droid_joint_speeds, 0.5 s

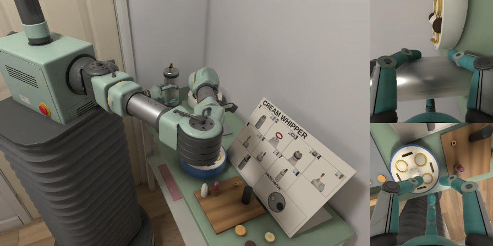R joints 89 105 -93 138 -135 105 -8, 248 -487 194, 9 -13 -99, -99 -14 -7, 36, tips 0 -26 147, 22 13 146, -23 13 147. L joints 22 4 -48 84 -31 -24 92, 597 -98 88, 86 -50 -10, -33 -40 -86, 78, tips 0 42 145, 30 -12 144, -55 -36 146. Torso joints 468. Base. Camera -393 -762 813, 67 40 -62, 52 -85 1

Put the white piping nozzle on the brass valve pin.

[-0.01, 0.40, -0.49, -0.23, 0.15, -0.49, -0.41, 0.75, 0.000, 0.000, 0.000, 0.000, 0.000, 0.000, 0.000, 0.000, 0.000, 0.00, 0.00, 0.00, -0.01, -0.01, 0.01, 0.00, 0.56, 0.000, 0.000, 0.000, 0.000, 0.000, 0.000, 0.000, 0.000, 0.000, 0.001, 0.000, 0.000, 0.000]
